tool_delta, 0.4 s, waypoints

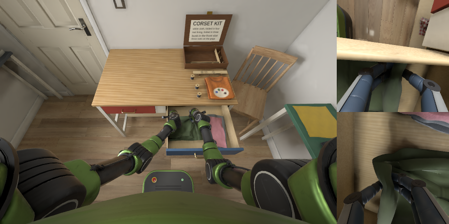R 194 954 486, -2 98 21, 32 20 -93, 5, tips 0 -21 143, 12 1 145, -12 1 146. L 34 954 473, -2 98 21, -7 -21 98, 6, tips 0 18 143, 12 -3 146, -12 -7 145. Base. Head 0 60. Camera 1647, 0 87 50, 100 0 0

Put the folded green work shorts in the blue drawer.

R504490506502501499496t500521491i500485491m500482490 L499510508498500500494t500480491i500517491m500516492 E501500
